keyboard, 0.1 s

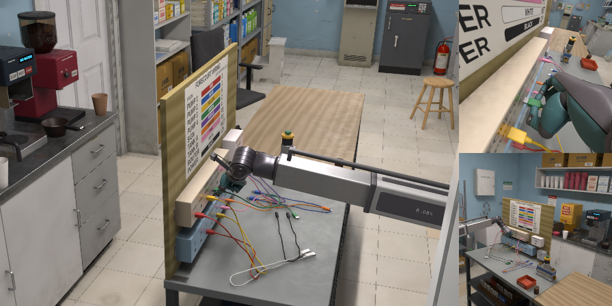R -17 845 1612, -47 88 8, 30 7 95, 0, tips 18 35 104, 19 58 104, 7 32 70, -8 29 63, -17 31 56. Base. Camera 1028, 1 40 92, 100 -2 0

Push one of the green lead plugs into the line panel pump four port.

> thumb 0 1 -1
